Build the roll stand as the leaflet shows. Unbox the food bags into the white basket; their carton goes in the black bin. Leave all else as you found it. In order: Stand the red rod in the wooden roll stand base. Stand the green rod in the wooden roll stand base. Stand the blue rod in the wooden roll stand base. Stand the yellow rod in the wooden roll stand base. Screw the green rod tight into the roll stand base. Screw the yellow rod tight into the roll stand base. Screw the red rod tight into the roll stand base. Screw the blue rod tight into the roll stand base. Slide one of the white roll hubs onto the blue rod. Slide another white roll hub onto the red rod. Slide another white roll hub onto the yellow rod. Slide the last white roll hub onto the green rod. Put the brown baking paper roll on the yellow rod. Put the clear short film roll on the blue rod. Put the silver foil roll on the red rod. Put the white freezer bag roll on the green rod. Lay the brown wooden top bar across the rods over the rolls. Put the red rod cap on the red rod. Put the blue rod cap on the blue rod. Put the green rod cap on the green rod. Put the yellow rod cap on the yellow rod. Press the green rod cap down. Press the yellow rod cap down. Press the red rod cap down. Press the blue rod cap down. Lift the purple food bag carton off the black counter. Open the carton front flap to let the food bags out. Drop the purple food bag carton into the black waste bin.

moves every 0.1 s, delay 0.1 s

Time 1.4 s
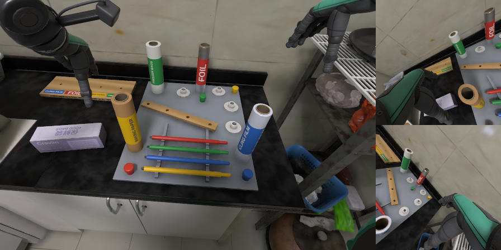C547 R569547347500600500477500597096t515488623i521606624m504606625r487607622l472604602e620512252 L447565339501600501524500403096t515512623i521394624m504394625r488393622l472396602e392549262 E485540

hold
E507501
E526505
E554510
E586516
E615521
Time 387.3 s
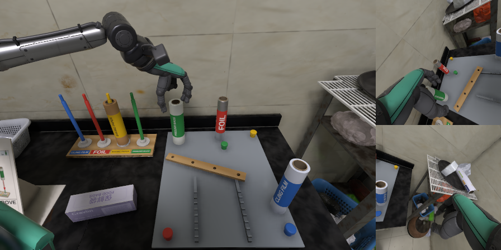C538 R603556278499600501554500584011t514528624i515565625m507544574r490541566l478539560e614525176 L494568357500600501421501438060t515490624i524416625m507416626r490460567l479461560e399525304 E523534

L551502473500519500500e527488519
L550503473500519499500e530491519
L550502473499519499500e531491518
L551503473500519499500
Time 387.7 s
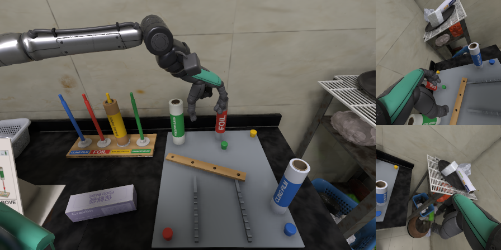C538 R603556278499600501554500584011t514528624i515565625m507544574r490541566l478539560e614525176 L518569344500600500406500465060t515490624i524416625m507416626r490460567l479461560e411520311 E523534

L551503473500519499500
L551503473500518500500
L551503473500518500500e543496514
L551503473500519499500e545499512
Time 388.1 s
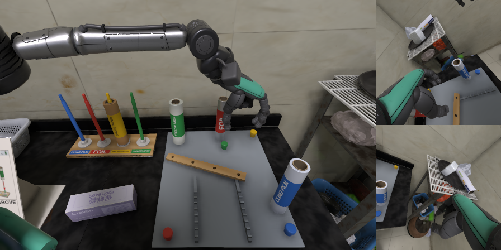C538 R603556278499600501554500584011t514528624i515565625m507544574r490541566l478539560e614525176 L539570332500600501400500491060t515490624i524416625m507416626r490460567l479461560e429519318 E523534

L550503473500519499500e548503510
L550504473500518499500e548508508
L548505475500517499500e549508505
L537511480500514499500
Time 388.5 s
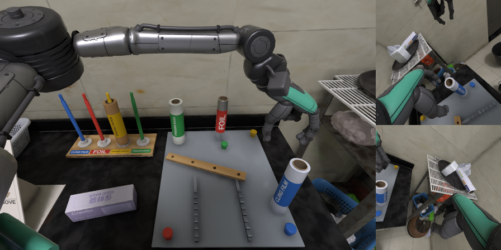C538 R603556278499600501554500584011t514528624i515565625m507544574r490541566l478539560e614525176 L557572322500600500401500514060t515490624i524416625m507416626r490460567l479461560e449520321 E523534

L524517487500509500500
L510518494500504500500
L503515499
L499511501
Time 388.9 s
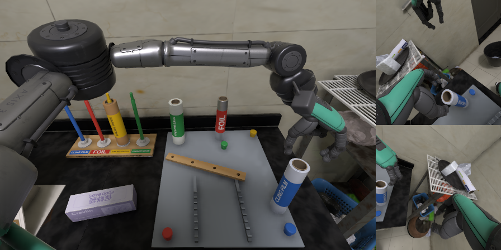C538 R603556278499600501554500584011t514528624i515565625m507544574r490541566l478539560e614525176 L563579318500600500403500522060t515490624i524416625m507416626r490460567l479461560e456525321 E523534

L499508500
L499504500
hold
hold
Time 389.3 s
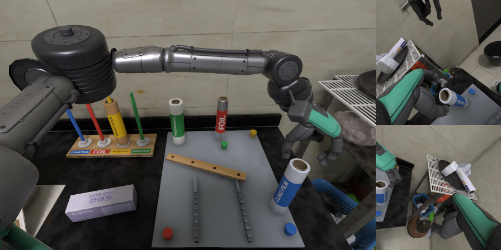C538 R603556278499600501554500584011t514528624i515565625m507544574r490541566l478539560e614525176 L563581318500600500402500522060t515490624i524416625m507416626r490460567l479461560e456526321 E523534

hold
L499513500
L499525499e499508501
L499527499e501509501
L500518500e502507501
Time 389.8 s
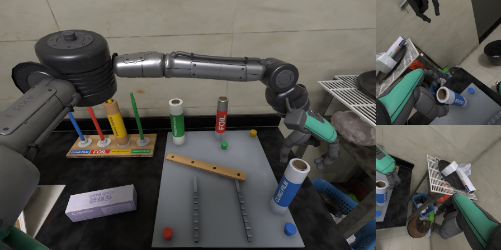C538 R603556278499600501554500584011t514528624i515565625m507544574r490541566l478539560e614525176 L563588318500600500402500522060t515490624i524416625m507416626r490460567l479461560e456528322 E523534

L500510500e499503500
Le500502500
hold
hold
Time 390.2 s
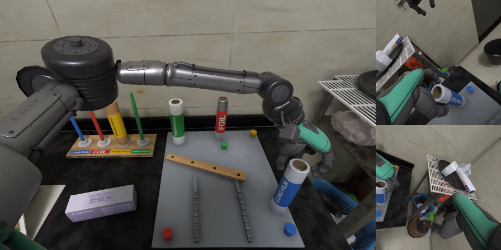C538 R604556278499600501554500584011t514528624i515565625m507544574r490541566l478539560e614525176 L563591318501600500402501522060t515490624i524416625m507416626r490460567l479461560e456530322 E523534

L500501500t500497500i500503500m500503500
L500503500t500492500i500509500m500509500
Lt500488500i500512500m500512500
Lt500489500i500512500m500513500
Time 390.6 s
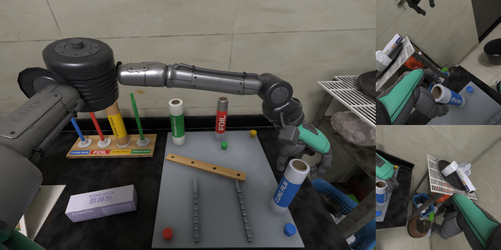C538 R603557278499600501554500584011t514528624i515565625m507544574r490541566l478539560e614525176 L563592318500600500402500522044t515483625i524424625m507424626r490460567l479461560e456530322 E523534

Lt500490500i500505500m500506500
Lt500500499i500500499m500501499r500500499
L499498500t500495498i499502499m500502498r500500498l500500499
L499490500t501491498i499505499m499505498r500500497l501500497
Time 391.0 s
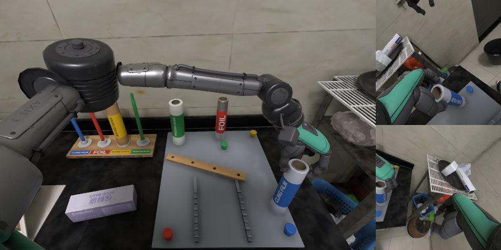C538 R603557278499600501554500584011t514528624i515565625m507544574r490541566l478539560e614525176 L563592318500600500402500522040t515482625i524427625m507427626r490460566l479461559e456530322 E523534

L499480500t501489498r500500497
L492469503500497499500t501489498i499506499m500506498r500500497l501499497
L481463507500493500500t500489498r500500497e478477498
L467465513500488500500r500500497l500500498
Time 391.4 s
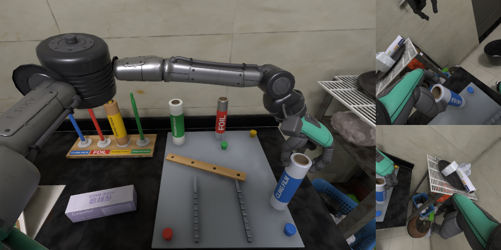C538 R603557278499600501554500584011t514528624i515565625m507544574r490541566l478539560e614525176 L560583319501600500402501519038t515480624i524428625m506428625r490460562l479460556e451525322 E523534

L457473517500484500500m500506499r500500497l500500498
L451479520500482500500
L450481520500481500500r500499497l500499498e451487488
L450481520500481501500e453488485
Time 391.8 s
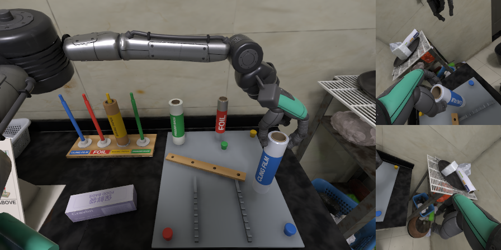C538 R603556278499600501554500584011t514528624i515565625m507544574r490541566l478539560e614525176 L541571328502600501400502493038t515480624i523428625m506428626r490460559l479460553e432518319 E523534

L451481520500481501500e454493483
L451481520499481501500r500499499l500499498e457498482
L450483520499481501500e460501481
L450482521500481500500e463504480
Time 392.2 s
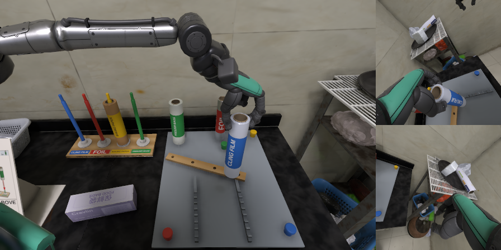C538 R603556278499600501554500584011t514528624i515565625m507544574r490541566l478539560e614525176 L523565335501600500405501470038t515480624i523428625m506428626r490459557l478459551e413517312 E523534

L450481520500482500500r499499499e466505479
L450482520500482501500e469507479
L451481521500481501500
L451481521500481501500
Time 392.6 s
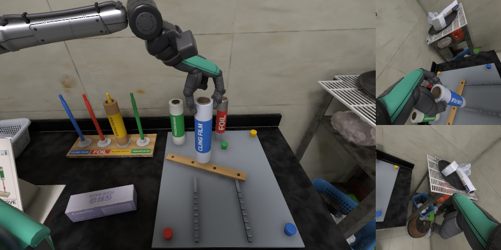C538 R603556278499600501554500584011t514528624i515565625m507544574r490541566l478539560e614525176 L503557344502600501416502446038t515480624i523428625m506428626r490458556l478458551e400520303 E523534

L450481521500481501500
L450482521500481501500
L450481520500481501500
L450481520500481501500
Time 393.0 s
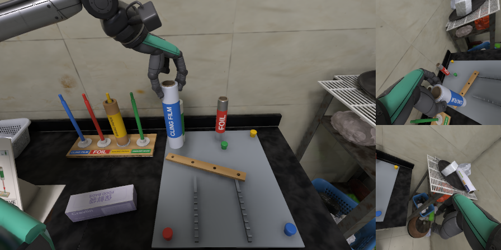C538 R603556278499600501554500584011t514528624i515565625m507544574r490541566l478539560e614525176 L480549354502600501436502423038t515480624i523428625m506428626r490458556l478458551e391525296 E523534

L450481521500481501500
L450481521500481501500
L450481521500481501500
L450481521500481501500
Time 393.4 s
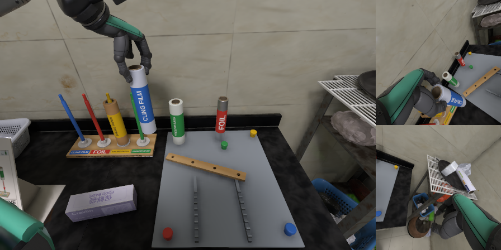C538 R603556278499600501554500584011t514528624i515565625m507544574r490541566l478539560e614525176 L460542363501600501459501409038t515480624i523428625m506428626r490458556l478458551e387528292 E523534

L450481521500481501500
L450481521500481501500
L450481521500481501500e500495497
L451481520500481501500
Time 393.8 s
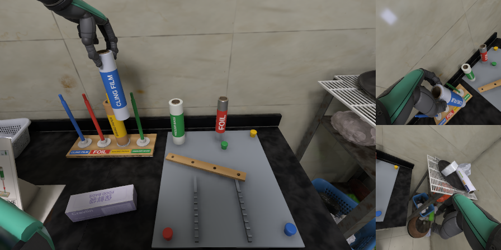C538 R603556278499600501554500584011t514528624i515565625m507544574r490541566l478539560e614525176 L439535372501600501485501401038t515480624i523428625m506428626r490458556l478458551e387528290 E523534

L451481520500481501500
L451482520500481501500
L450482521500481501500
L450482521501481501500
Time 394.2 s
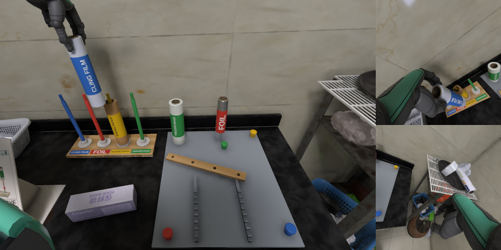C538 R603556278499600501554500584011t514528624i515565625m507544574r490541566l478539560e614525176 L419527380501600501512500401038t515480624i523428625m506428626r490458556l478458551e388525292 E523534

L450483521500481501500
L450486521500481501500e511483508
L450489521500481501500
L452492520501481501500
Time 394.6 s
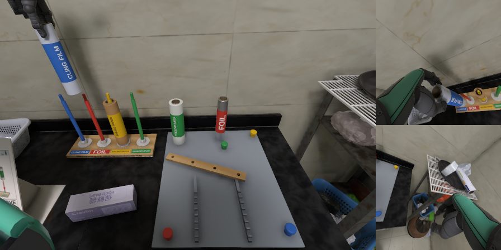C538 R604556278499600501554500584011t514528624i515565625m507544574r490541566l478539560e614525176 L398522389501600500538500408038t515480624i523428625m506428626r490458556l478458551e393519295 E523534

L457497518501483501500
L472505512501489501500
L488513506
L498515502
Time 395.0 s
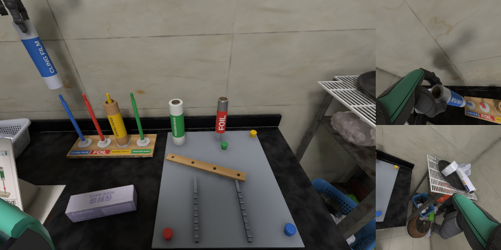C538 R603557278499600501554500584011t514528624i515565625m507544574r490541566l478539560e614525176 L386523394501600501553500415038t515480624i523428625m506428626r490458556l478458551e396517298 E523534

L500511501500500501500
hold
L501501500
hold
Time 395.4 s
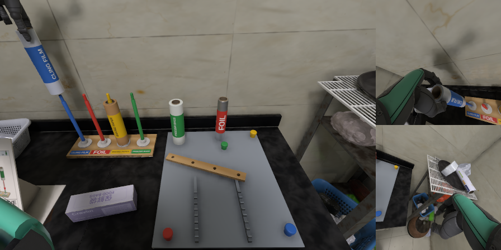C538 R604556278499600501554500584011t514528624i515565625m507544574r490541566l478539560e614525176 L386527395500600501553501415038t515480624i523428625m506428626r490458556l478458551e395519298 E523534

hold
hold
hold
hold
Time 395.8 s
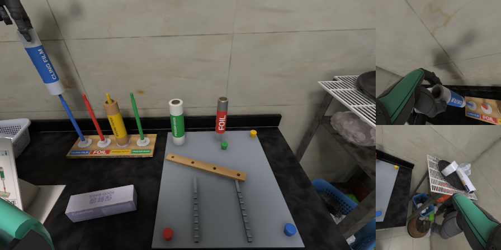C538 R604557278499600501554500584011t514528624i515565625m507544574r490541566l478539560e614525176 L386527395500600501553501415038t515480624i523428625m506428626r490458556l478458551e395519298 E523534

hold
hold
L500508499
L500519499
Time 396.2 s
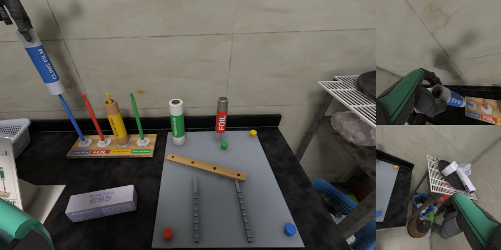C538 R604557278499600501554500584011t514528624i515565625m507544574r490541566l478539560e614525176 L386527395500600501553501415038t515480624i523428625m506428626r490458556l478458551e394519298 E523534

L500533499
L500542500
L500548500
L500550500
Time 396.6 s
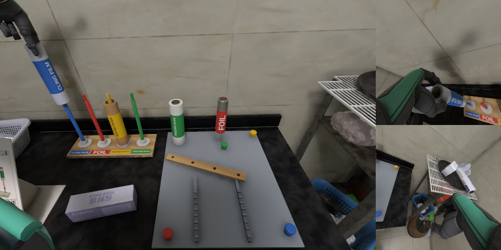C538 R604556278499600501554500584011t514528624i515565625m507544574r490541566l478539560e614525176 L386544395500600501553501415038t515480624i523428625m506428626r490458556l478458551e389527294 E523534

L500551500
L500550500
L500547499
L500543499
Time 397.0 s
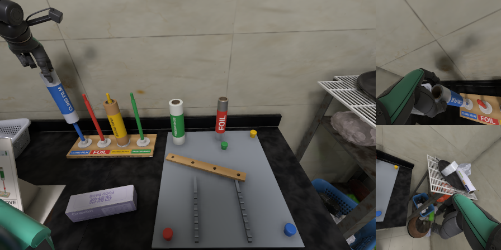C538 R604556278499600501554500584011t514528624i515565625m507544574r490541566l478539560e614525176 L386563395500600501553501415038t515480624i523428625m506428626r490458556l478458551e386533290 E523534

L500534500
L500524500
L500516500
L500511499
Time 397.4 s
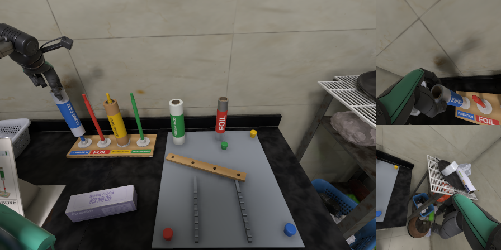C538 R604556278499600501554500584011t514528624i515565625m507544574r490541566l478539560e614525176 L386577395500600501553501415038t515480624i523428625m506428626r490458556l478458551e385536289 E523534

L500505499
hold
hold
L500502500
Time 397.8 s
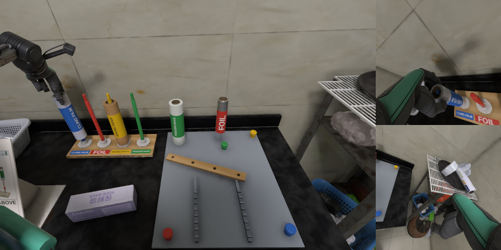C538 R604556278499600501554500584011t514528624i515565625m507544574r490541566l478539560e614525176 L386579395500600501553501415038t515480624i523428625m506428626r490458556l478458551e385536289 E523534

L500506501
L500508500m499507498r500499500
L500506500
L500504500
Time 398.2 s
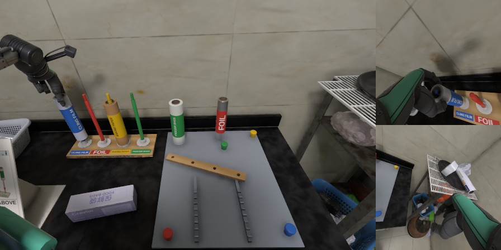C538 R604557278499600501554500584011t514528624i515565625m507544574r490541566l478539560e614525176 L386581395500600501553501415038t515480624i523428625m506428626r490457556l478458551e385536289 E523534

L500502500
L500501500
hold
hold
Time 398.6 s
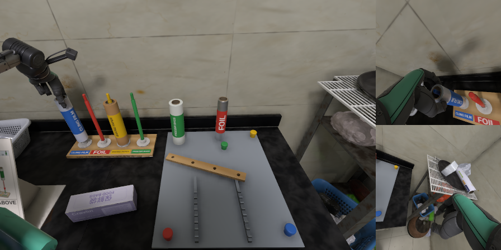C538 R604557278499600501554500584011t514528624i515565625m507544574r490541566l478539560e614525176 L386582395500600501553501415038t515480624i523428625m505428625r490457556l478458551e385536289 E523534

hold
L500502500
L500505500
L500506500
